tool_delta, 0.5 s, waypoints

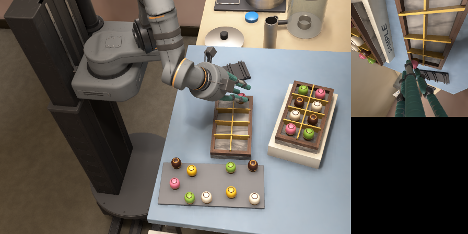R 80 1012 836, 57 75 34, -64 66 -38, 28. Base. Camera 1947, -10 80 60, 99 12 0

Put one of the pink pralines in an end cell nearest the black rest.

R503515517500500500499 B500500500
